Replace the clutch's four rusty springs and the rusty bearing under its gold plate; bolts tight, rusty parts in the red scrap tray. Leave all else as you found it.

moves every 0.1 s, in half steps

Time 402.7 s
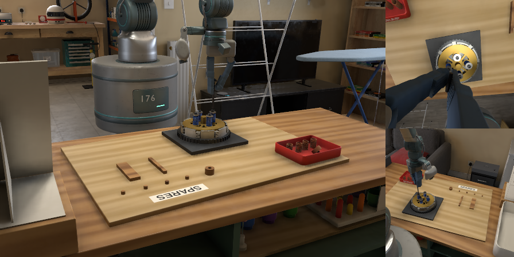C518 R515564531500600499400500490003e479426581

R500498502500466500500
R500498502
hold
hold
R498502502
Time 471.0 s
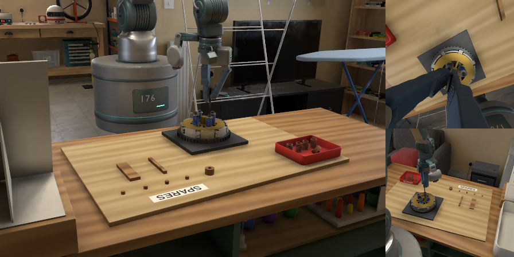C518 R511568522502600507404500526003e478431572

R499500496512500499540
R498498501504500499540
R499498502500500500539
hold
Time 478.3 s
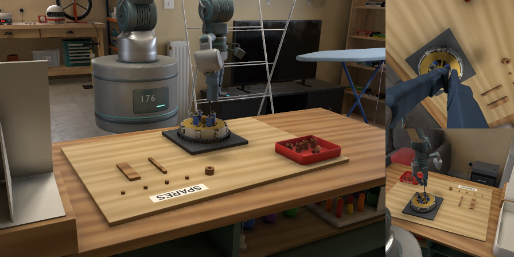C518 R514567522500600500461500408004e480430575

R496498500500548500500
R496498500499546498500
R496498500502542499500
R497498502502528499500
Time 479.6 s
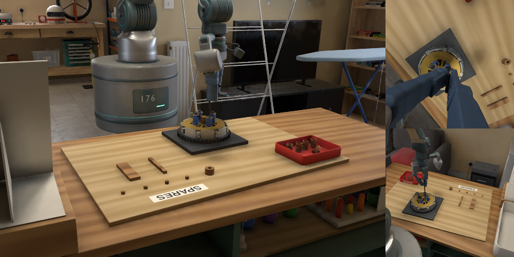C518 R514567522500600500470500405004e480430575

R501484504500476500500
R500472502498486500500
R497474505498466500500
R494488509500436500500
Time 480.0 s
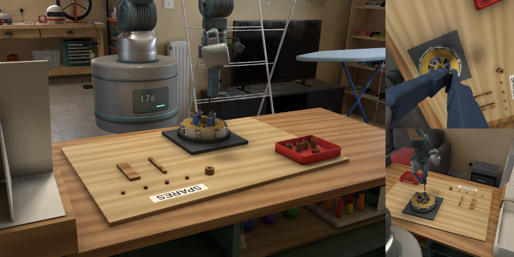C518 R514564523500600500491500400003e479428577

R491496511500410500500
R489498511500396500500
R486496513500392500500
R485496513502390501500
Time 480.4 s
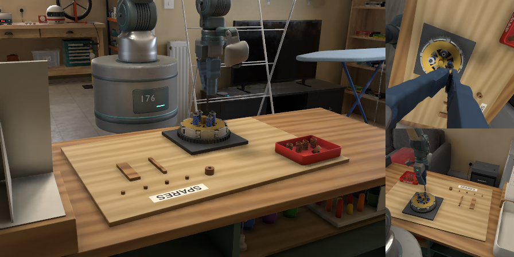C518 R512563525500600500560500420003e477427579

R484498511502390501500
R482498507500390500500
R481498506500390500500
R479498508501390502500
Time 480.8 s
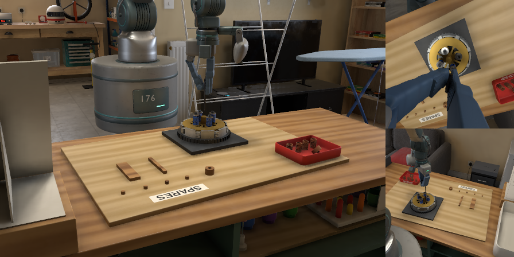C518 R508563527500600500600500491003e475426579

R480498506500388502500
R482498502500386500500
R481498500500388500500
R482498498500390500500
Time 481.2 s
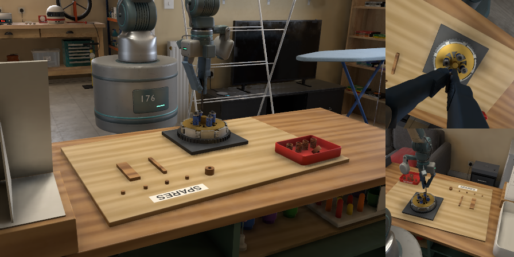C518 R504563527500600500572500569003e473425580

R484496496500390503500
R485496496499388503500
R487498495500388500500
R489498494500390500500
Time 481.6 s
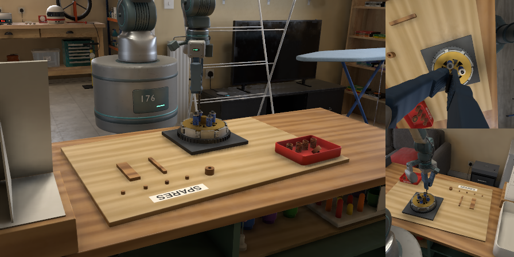C518 R501563526500600500497500600003e472425579

R492498494500390500500
R495498497500388502500
R497498496499388502500
R500498497500390500500
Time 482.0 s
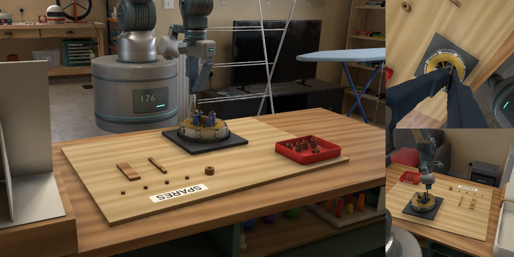C518 R500563524500600500423500564003e472425578

R503500497500390500500
R505502497500392500500
R506502500498410501500
R504500502498436500500
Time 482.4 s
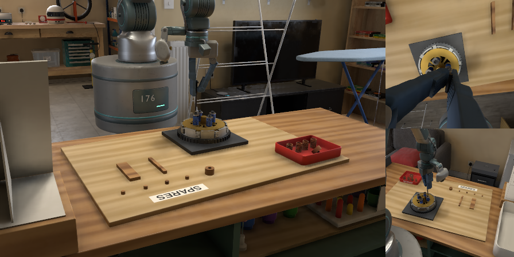C518 R501564524500600500400500492003e473426577

R502498502500466500500
R500498502500488498500
hold
R500498502500500500500
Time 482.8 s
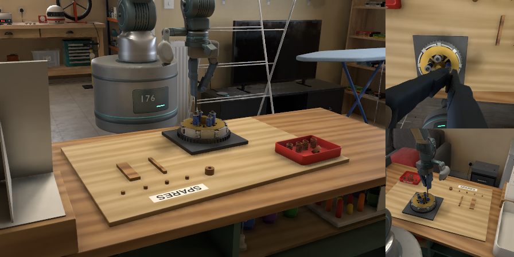C518 R502564524500600500403500477003e472426577

R500498502
hold
R499500504
R499502506
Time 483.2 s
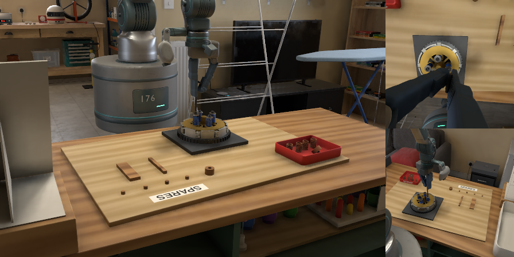C518 R502564524500600500403500477003e473426577

hold
R499502504
R500506502
R500508502
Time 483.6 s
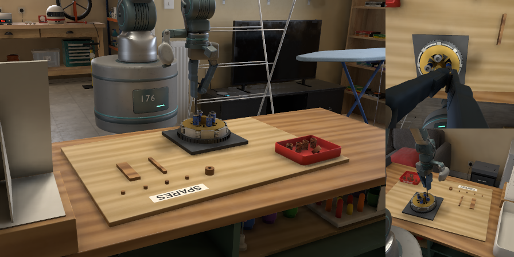C518 R502566524500600500403500477003e473426577

R498504501
R498500501
hold
hold
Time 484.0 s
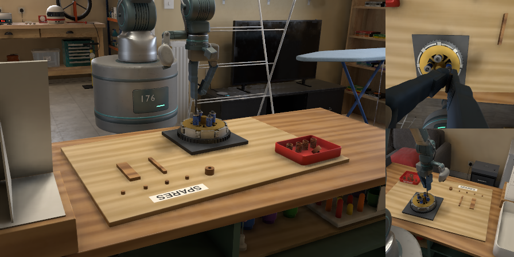C518 R502566524500600500403500477003e473427576

R498500501500528500500
R495500503500560500500
R493500503500584500500
R492500506500600500500
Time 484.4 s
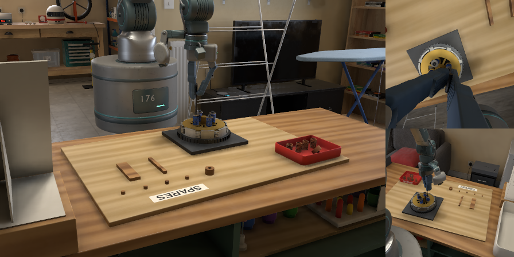C518 R501566524500600500403500525003e473426576

R493500507500608500500
R495500508500610500500
R495500508500610500500
R497500508501610499500
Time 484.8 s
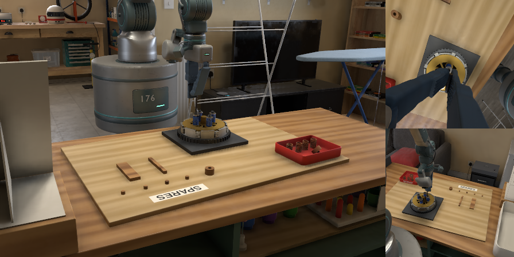C518 R500566526500600500452500588003e472426577

R499500509501610498500
R501500509501612498500
R502500509500610500500
R504500508500610498500
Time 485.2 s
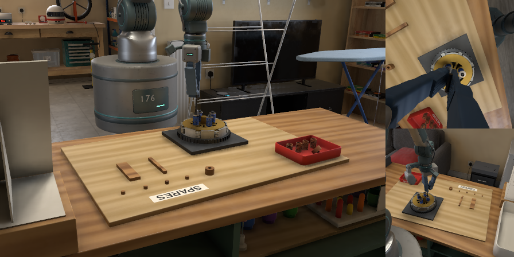C518 R500566527499600500533500595003e473426578

R506500507500610498500
R507500506499610498500
R508500504499610498500
R509500502499610499500
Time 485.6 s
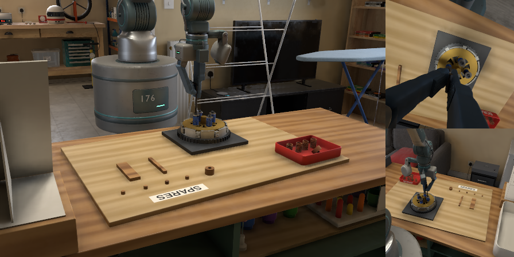C518 R501567529499600500592501540003e473425578

R509500500499610497500
R509500499497610497500
R506500497496610498500
R506500495498610498500
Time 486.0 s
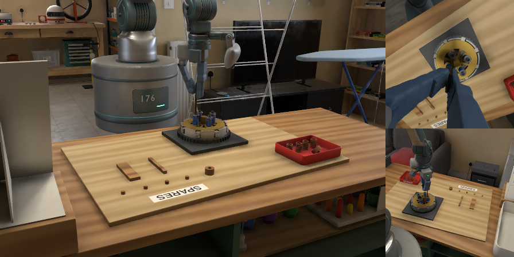C518 R503567528499600501591501460003e474426578

R504500492499610498500
R505500493497610499500
R502500493497610500500
R500500493498610499500
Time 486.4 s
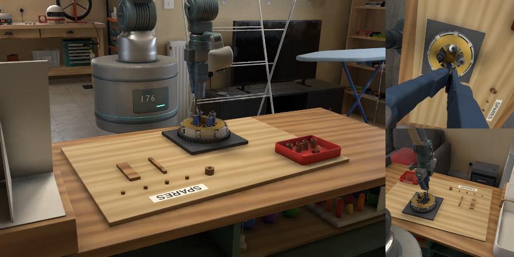C518 R504567527500600501532501405003e475426577

R498498490498610499500
R496498491498612500500
R494498494498610500500
R493498495498606500500
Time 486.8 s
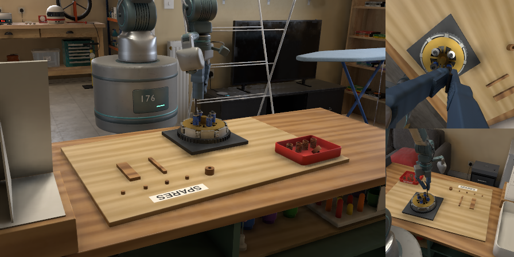C518 R503567525501600501452501412003e474427576

R494498496498586501500
R494498499498562501500
R497492500499526501500
R499486501499490501500
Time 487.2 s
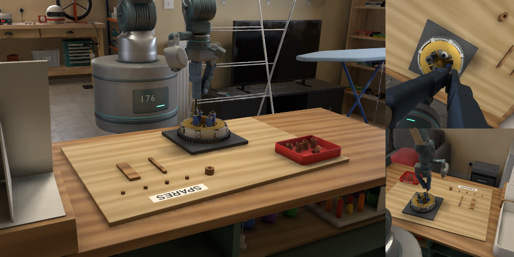C518 R503566525500600500425500434003e474427576

R500484503499446502500
R503492506500412500500
R503498507501396502500
R504500507500392500500
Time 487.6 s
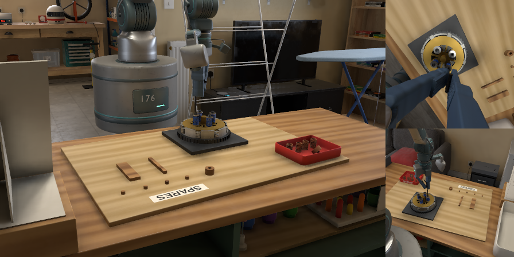C518 R503565525499600500481500402003e474426578

R501498510500390500500
R499496510500388500500
R499498510500388500500
R497498509500388500500
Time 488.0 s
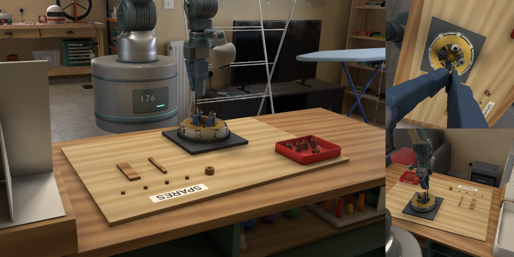C518 R503565527500600500561500420003e474425579

R495498509500390500500
R493498507500390500500
R492498506500388500500
R491498504501388502500
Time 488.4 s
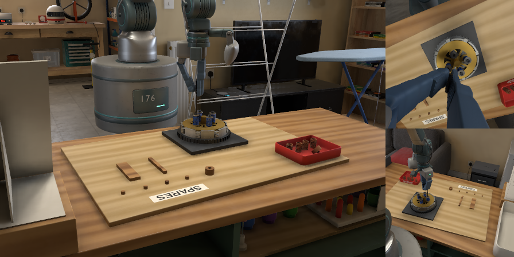C518 R502565528500600500600500492003e473425579

R490496502500388502500
R492496500500390500500
R492498500500390500500
R492498498500390500500
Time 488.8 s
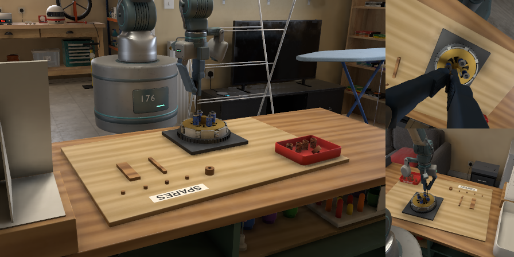C518 R501565528501600500572500569003e472424579

R492498497500388500500
R493498495498388501500
R496498493498388501500
R498498494500388500500
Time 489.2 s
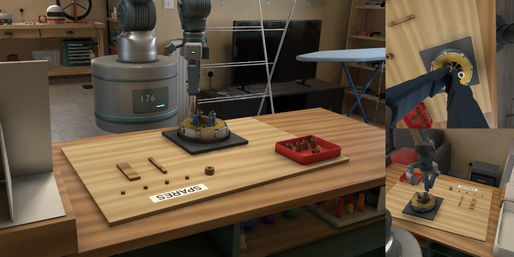C518 R500565527501600500496500600003e472425579

R500498494500390500500
R499498494500390500500
R502498494499388502500
R503498495499390502500
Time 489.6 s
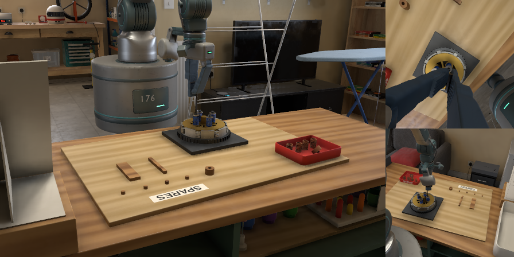C518 R500565525500600501423500564003e472426577

R503496497500410500500
R503496501500436500500
R503498501500466500500
hold
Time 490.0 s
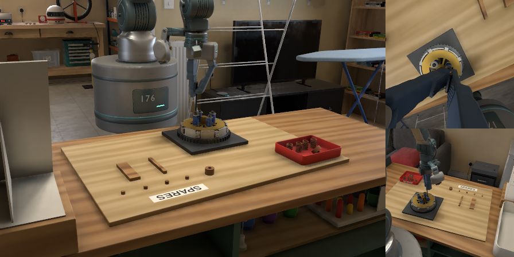C518 R501565524500600502404499528003e472426577

hold
R498496501499500498500
hold
R499498502
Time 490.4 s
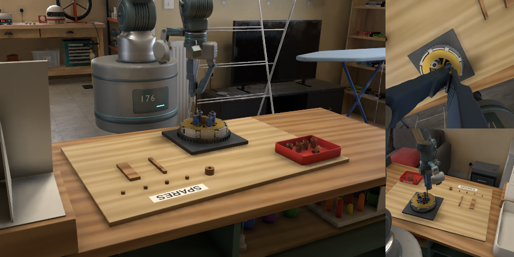C518 R501565524501600501404500528003e472426577

hold
R499500502
R498502501
R498508501
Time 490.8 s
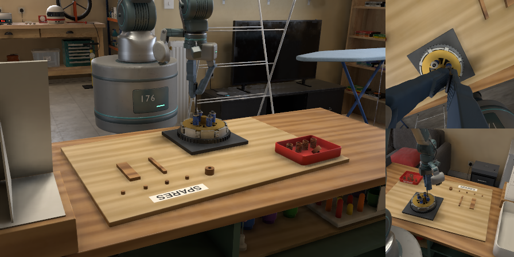C518 R501566524501600501404500528003e472426576

R498510501
hold
hold
R497500503498526501500
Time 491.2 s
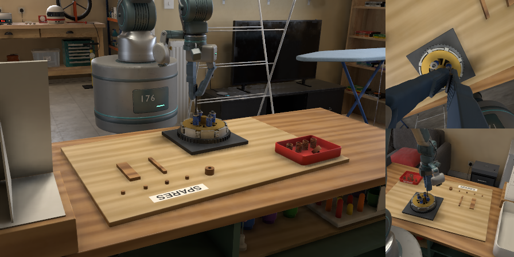C518 R501567524501600502405500530003e473427575

R495500506500558500500
R494502507500584500500
R495500507500600500500
R495500509500606500500
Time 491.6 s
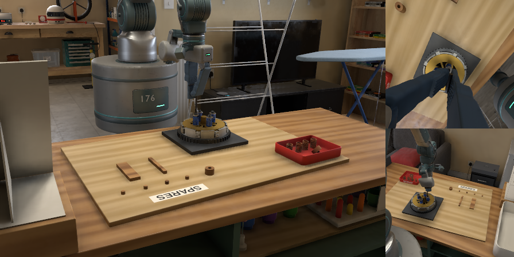C518 R499567525501600500443500582003e472426576

R496500510500608500500
R499500511501610498500
R501500511501610498500
R503500508500608498500
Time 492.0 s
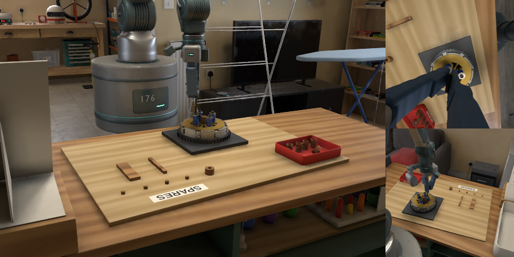C518 R499567527501600499521500598003e472425578

R505500508500608498500
R506500506501610497500
R507500505501610497500
R508500503499610498500
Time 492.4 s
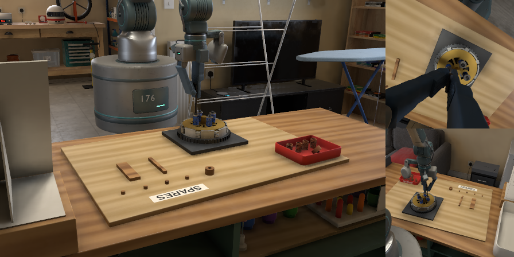C518 R501567529500600500586500552003e473425578

R509500502498608499500
R509500500499608497500
R509500498499610498500
R508500496498610498500
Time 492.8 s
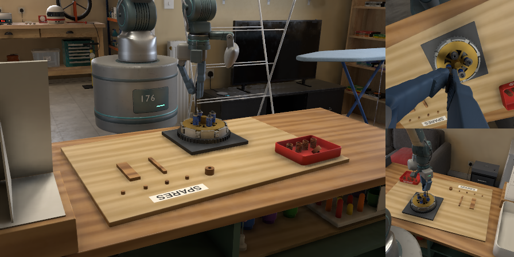C518 R502567529499600500596501473003e474426578

R507500495498608498500
R506500493497608499500
R505500492497610499500
R501500490497610500500
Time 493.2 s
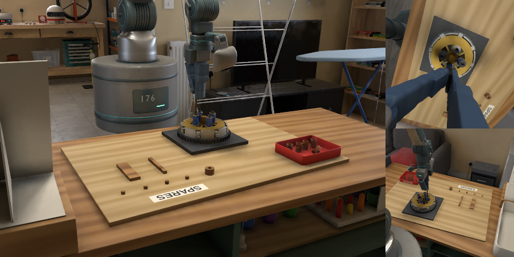C518 R504567527499600501546501411003e475426577

R499500490497608501500
R497500490496608499500
R495500491496610499500
R494500492498610500500
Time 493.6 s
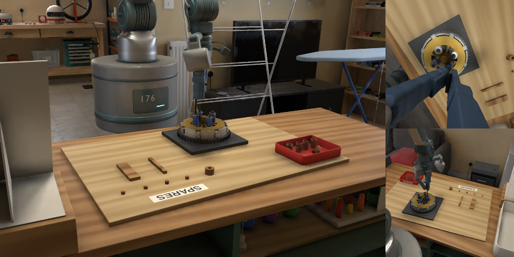C518 R504567525499600501467501406003e475427576

R492500494498604500500
R494500496498586501500
R493498497498562501500
R496492499499526501500
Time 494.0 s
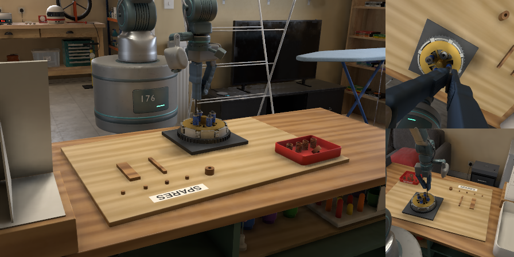C518 R503567524500600501422501438003e474427576

R499486502499490502500
R502484504499446502500
R503492505500412500500
R504498507500396500500
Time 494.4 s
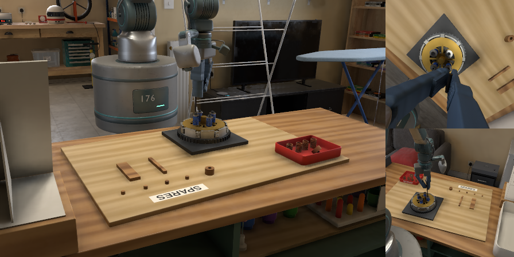C518 R503565525499600501458500409003e474426577

R502498508500392500500
R501496510500390500500
R499496510500390500500
R497498510500388500500
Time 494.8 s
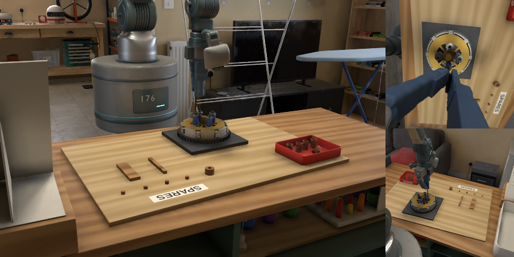C518 R504565527499600499540500408003e474426578

R496498511500388500500
R495498509500388500500
R493498507500390500500
R492498506500390500500
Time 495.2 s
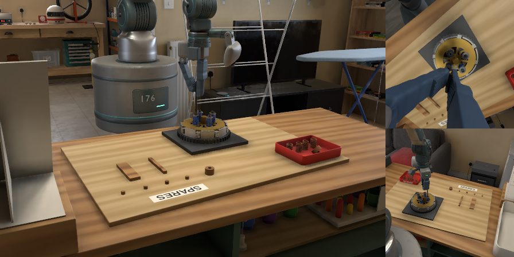C518 R503565528500600498595500469003e474425579

R491498504501390502500
R490498502500390502500
R490498502500388500500
R490496500500388500500
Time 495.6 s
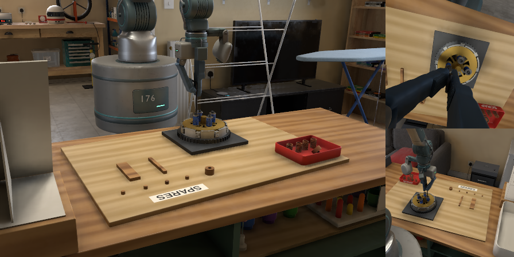C518 R501565528501600499587500550003e472424580

R490496498500388500500
R494498495500388503500
R495498494500388503500
R497498495500388500500
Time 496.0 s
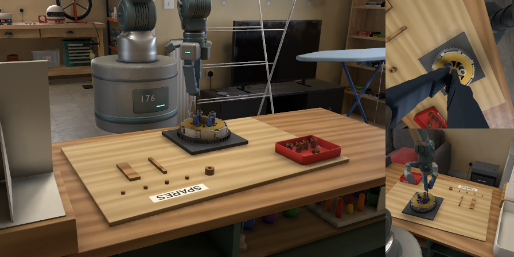C518 R500565527501600500520500598003e472425579

R496498495500390500500
R497498492500390502500
R501498492500390502500
R502498494500388500500
